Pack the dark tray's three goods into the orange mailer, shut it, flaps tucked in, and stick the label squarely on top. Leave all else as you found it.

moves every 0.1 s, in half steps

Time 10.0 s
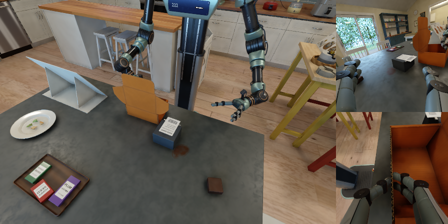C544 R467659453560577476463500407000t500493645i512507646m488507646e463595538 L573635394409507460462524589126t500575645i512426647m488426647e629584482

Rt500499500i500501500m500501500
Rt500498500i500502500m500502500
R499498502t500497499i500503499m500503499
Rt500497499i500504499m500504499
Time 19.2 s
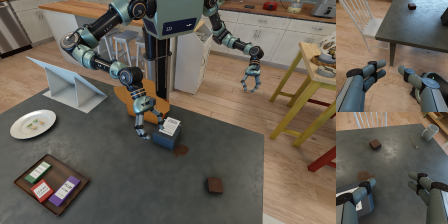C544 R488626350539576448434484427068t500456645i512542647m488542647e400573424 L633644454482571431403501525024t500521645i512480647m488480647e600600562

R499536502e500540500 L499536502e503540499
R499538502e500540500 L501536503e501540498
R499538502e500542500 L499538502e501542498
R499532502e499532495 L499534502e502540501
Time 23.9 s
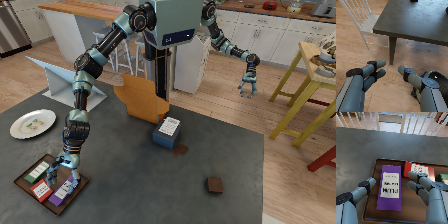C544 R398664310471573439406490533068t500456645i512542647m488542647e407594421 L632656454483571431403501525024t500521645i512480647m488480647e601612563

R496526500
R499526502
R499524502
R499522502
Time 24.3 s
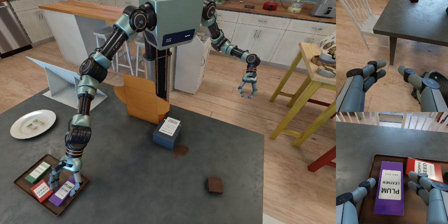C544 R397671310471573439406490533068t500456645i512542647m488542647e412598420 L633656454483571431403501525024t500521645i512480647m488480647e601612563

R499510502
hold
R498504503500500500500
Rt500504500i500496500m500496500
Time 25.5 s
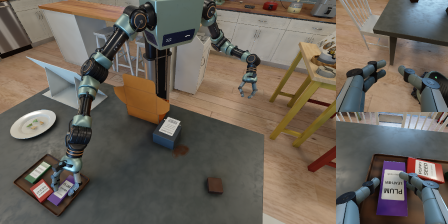C544 R397671310470573438406490533045t500468645i512522647m488538647e413599420 L633656455482571431403500525024t500521645i512480647m488480647e601612562

R501504503t500520496i500491497m500485498
Rt500514496m500485497
R501504503t500513497i500494499m500482497
hold
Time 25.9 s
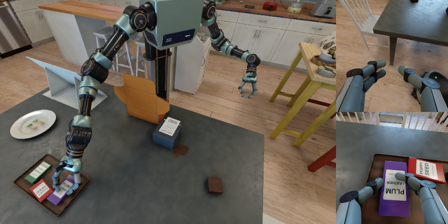C544 R397671310470573438406490533036t500473644i512514644m488539647e413599420 L633656455482571431403500525024t500521645i512480647m488480647e601612563

hold
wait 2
R499482502
R503462502501500498500
R518442501503496499500m500480497
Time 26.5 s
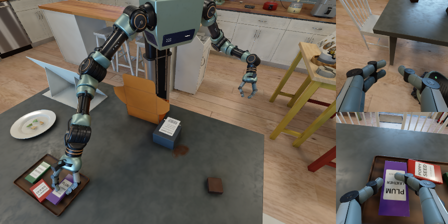C544 R398668310471573438406490533036t500473645i512513644m488539647e410597420 L633656454482571431403500525024t500521645i512480647m488480647e601612563

R536436503504494500500
R560432501508494502500
R576434502510492503500
R581432502508492502500
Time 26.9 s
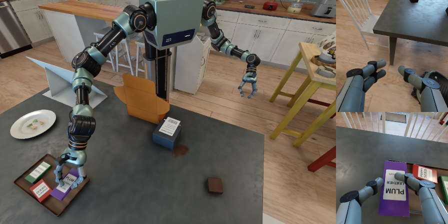C544 R407656310472575440405487528036t500473645i512513644m488539647e406590419 L632655455483571431403501525024t500521645i512480647m488480647e601612563

R580430506507492500500
R575428511507494500500
R576424513505494499500
R573424518505494499500
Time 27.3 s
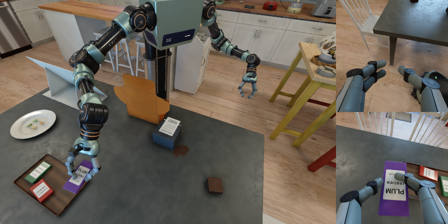C544 R426639312475578443404485522036t500473645i512513644m488539647e406587416 L632656454483571431403501525024t500521645i512480647m488480647e601612563

R569424521507492497500
R570424524507490497500
R570424528507488497500
R567426531508486495500
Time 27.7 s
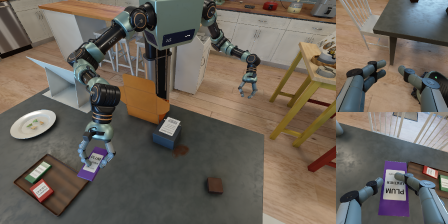C544 R440625316480581445402486516036t500473645i512513644m488539647e407583413 L633656454483571431403501525024t500521645i512480647m488480647e601612563

R562430533508484495500
R550444530507484497500
R535462523505488496500
R518480513504494498500
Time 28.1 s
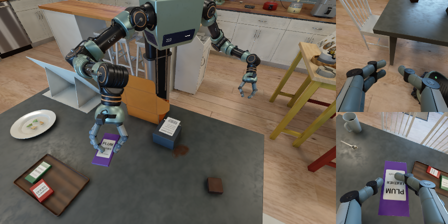C544 R452613322488584447401488504036t500473645i512513644m488539647e407580411 L633656455482571431403500525024t500521645i512480647m488480647e601612563

hold
hold
R498498503
hold
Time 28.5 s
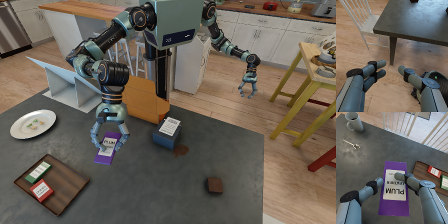C544 R454611323489585448401489502036t500473645i512513644m488539647e408581411 L633656454482571431403500525024t500521645i512480647m488480647e601612563

hold
hold
B499504495
B498511485
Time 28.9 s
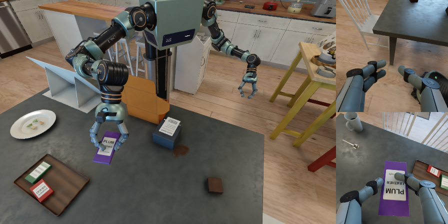C544 R452612324489585449401489503036t500473645i512513644m488539647e408580411 L632656454482571432404501526024t500521645i512480647m488480647e602612563

B496520473
B494528463
B493536453
B493542445
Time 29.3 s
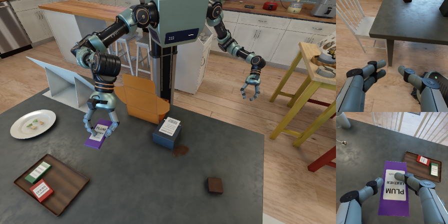C544 R439611341483585450402489515036t500473645i512513644m488539647e405580429 L634655448474571434407501538024t500521645i512480647m488480647e614612560

B492548436
B492552432
B491557425
B491559422
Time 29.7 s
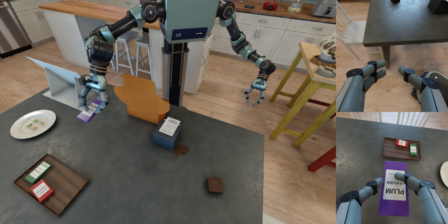C544 R422612372473585455407489536036t500473645i512513644m488539647e407580465 L634656436461571441417501556024t500521645i512480647m488480647e638612550

B491560421
B492560420
B491561419
B491557424
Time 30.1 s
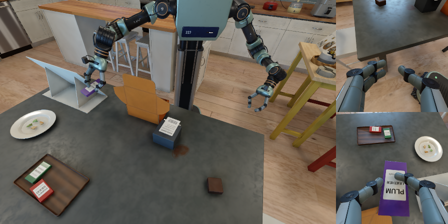C544 R411611407464585462417489554036t500473645i512513644m488539647e419581506 L632656425449571451431501572024t500521645i512480647m488480647e663612533

B492553429
B493549435
B493545440
B493539447
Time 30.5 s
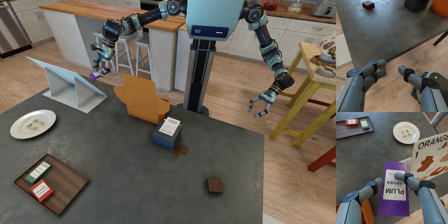C544 R409611444456585470430489571036t500473645i512513644m488539647e435581536 L628656413440571463448500586024t500521645i512480647m488480647e680612515

B494532457
B495524468
B497516479
B498508489
